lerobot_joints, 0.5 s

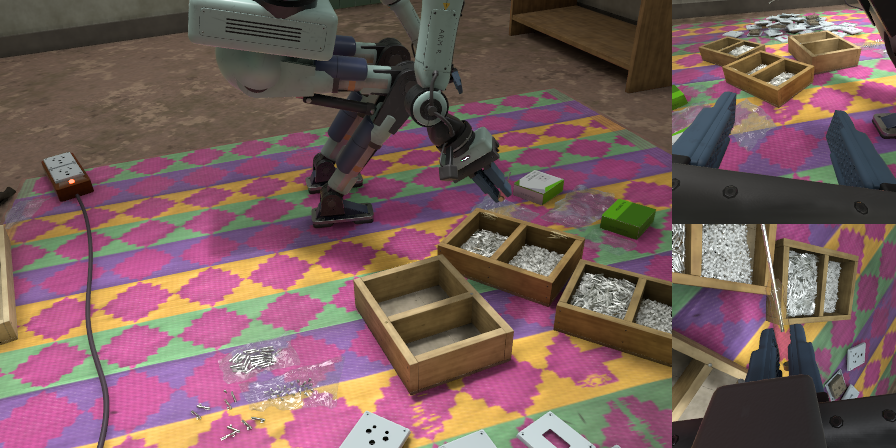R joints 42 58 -18 100 -47 -48 -68, 259 -498 268, 60 -10 -79, 73 -32 60, 12. L joints 32 99 13 36 34 84 16, 316 106 244, -8 -98 -17, -97 12 -22, 79. Torso joints 7. Camera -115 -1442 829, 6 85 -53, 99 -12 -8
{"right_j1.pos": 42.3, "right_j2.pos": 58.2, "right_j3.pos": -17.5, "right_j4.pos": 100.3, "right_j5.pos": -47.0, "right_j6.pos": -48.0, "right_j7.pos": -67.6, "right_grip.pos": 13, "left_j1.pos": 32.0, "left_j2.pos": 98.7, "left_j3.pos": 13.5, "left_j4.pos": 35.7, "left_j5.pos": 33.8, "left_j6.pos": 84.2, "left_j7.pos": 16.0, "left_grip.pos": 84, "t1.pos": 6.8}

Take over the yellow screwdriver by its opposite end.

{"right_j1.pos": 27.5, "right_j2.pos": 57.9, "right_j3.pos": -19.3, "right_j4.pos": 98.6, "right_j5.pos": -52.7, "right_j6.pos": -48.8, "right_j7.pos": -86.5, "right_grip.pos": 0, "left_j1.pos": 30.5, "left_j2.pos": 81.5, "left_j3.pos": 13.8, "left_j4.pos": 68.8, "left_j5.pos": 42.7, "left_j6.pos": 56.4, "left_j7.pos": 23.1, "left_grip.pos": 68, "t1.pos": 6.9}
